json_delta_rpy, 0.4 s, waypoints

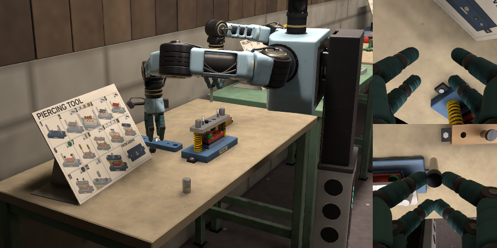R 398 -223 217, 0 0 -100, -21 -98 0, 13, tips 19 -15 130, 19 14 131, -19 5 131, -19 -7 131. L 483 160 120, 0 0 -100, 58 -82 -1, 34, tips 18 25 131, 19 -25 131, -19 -25 131, -19 25 131. Base. Camera -236 1608 665, 37 -88 -30, -92 -38 -1

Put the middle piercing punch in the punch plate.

{"right": {"position": {"x": -24.6, "y": 81.0, "z": 20.0}, "rotation": {"roll": -0.2, "pitch": 0.2, "yaw": 40.0}, "grip": 0.00, "thumb": {"thumb_x": 0.0, "thumb_y": 6.1, "thumb_z": -2.2}, "index": {"index_x": 0.0, "index_y": -9.8, "index_z": -3.7}, "middle": {"middle_x": 0.0, "middle_y": -10.6, "middle_z": -5.2}, "ring": {"ring_x": 0.0, "ring_y": 9.3, "ring_z": -4.1}}, "left": {"position": {"x": -0.2, "y": 0.0, "z": -0.1}, "index": {"index_x": 0.0, "index_y": -0.1, "index_z": -0.1}, "middle": {"middle_x": 0.0, "middle_y": -0.5, "middle_z": -0.1}, "ring": {"ring_x": 0.0, "ring_y": 0.1, "ring_z": -0.1}}, "base": {"forward": -0.1, "left": 0.0, "turn_left": 0.0}}
